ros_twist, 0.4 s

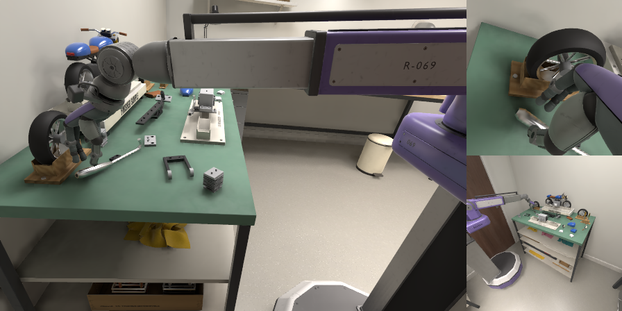R 826 -107 907, -3 19 -98, 88 -46 -11, 29, tips 15 26 122, 24 70 123, 6 69 122, -9 31 78, -18 32 70. Base. Camera 566 376 1201, -11 -87 -48, -99 7 11

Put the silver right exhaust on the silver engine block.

twist: {linear: {x: 0.003, y: 0.011, z: -0.051}, angular: {x: 0.00, y: 0.01, z: 0.00}}
gripper: {position: 0.019}
thumb: {thumb_x: 0.000, thumb_y: 0.015, thumb_z: 0.000}
index: {index_x: 0.000, index_y: -0.013, index_z: 0.000}
middle: {middle_x: 0.000, middle_y: -0.011, middle_z: 0.003}
ring: {ring_x: 0.000, ring_y: 0.000, ring_z: 0.000}
little: {little_x: 0.000, little_y: 0.000, little_z: 0.000}
cmd_vel: {linear: {x: 0.000, y: 0.000}, angular: {z: 0.000}}
